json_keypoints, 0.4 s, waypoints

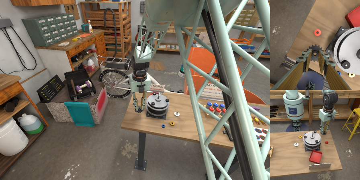R 655 438 111, 0 -1 -100, 52 -85 1, 25. Base. Camera 61 241 732, 74 29 -60, 36 -93 0
{"arm": {"points": [655.2, 439.1, 230.8, 642.9, 456.8, 110.6, 666.5, 418.4, 111.0]}, "base": [0.0, 0.0, 0.000]}

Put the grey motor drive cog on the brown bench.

{"arm": {"points": [654.1, 437.7, 157.8, 648.8, 446.0, 37.8, 659.3, 429.0, 37.8]}, "base": [0.0, 0.1, 0.000]}
